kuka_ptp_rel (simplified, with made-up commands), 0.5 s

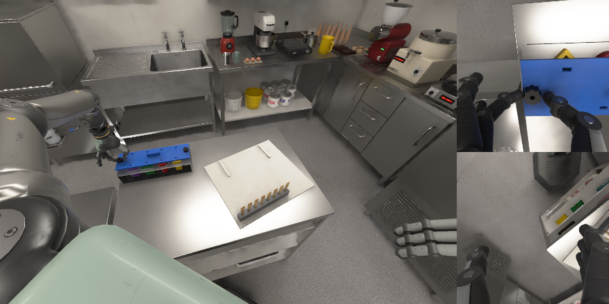R joints -17 129 29 136 -65 29 68, 378 -303 367, 0 0 -100, 0 100 0, 126, tips 0 -75 145, 23 74 147, 0 74 147, -23 74 147. L joints 86 72 -118 48 -65 20 -168, 405 736 107, -1 0 -100, 53 -85 0, 28, tips 0 24 144, 23 -78 145, 0 -21 146, -23 -78 145. Torso joints 928. Base. Head 25 47. Camera 126 36 754, 61 29 -74, 43 -90 0

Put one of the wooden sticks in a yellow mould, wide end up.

R: PTP_REL {A1 0.11, A2 -0.11, A3 -0.07, A4 0.06, A5 -0.06, A6 -0.01, A7 -0.06}
L: PTP_REL {A1 6.41, A2 5.25, A3 3.58, A4 11.55, A5 -6.96, A6 -8.10, A7 8.25}
L: GRIP(25.4)
L: SET_thumb({thumb_x 0.0, thumb_y -3.1, thumb_z 0.4})
L: SET_index({index_x 0.0, index_y -24.9, index_z -15.9})
L: SET_middle({middle_x 0.0, middle_y -1.9, middle_z -0.2})
L: SET_ring({ring_x 0.0, ring_y -26.0, ring_z -15.9})
